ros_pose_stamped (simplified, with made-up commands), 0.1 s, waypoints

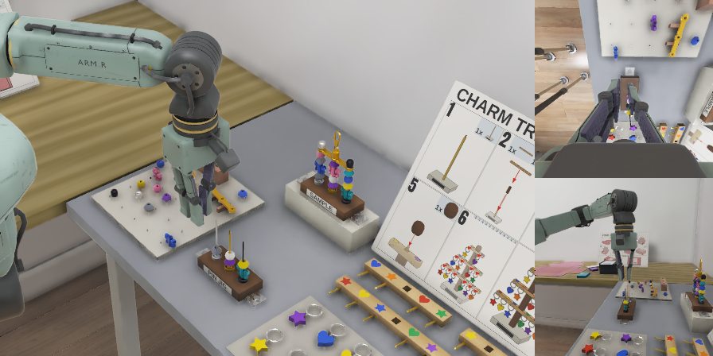R 613 -26 114, 0 0 -100, 97 -26 0, 13. Base. Camera -168 -657 935, 67 43 -61, 56 -83 2
pose: {position: {x: 0.6133, y: -0.0262, z: 0.1142}, orientation: {x: 0.794, y: 0.609, z: 0.001, w: 0.002}}
gripper: {position: 0.0128}
base: {forward: 0.0000, left: 0.0000, turn_left: 0.000}

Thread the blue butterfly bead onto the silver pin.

pose: {position: {x: 0.6119, y: 0.0138, z: 0.0832}, orientation: {x: 0.793, y: 0.609, z: 0.001, w: 0.000}}
base: {forward: -0.0002, left: 0.0000, turn_left: 0.000}
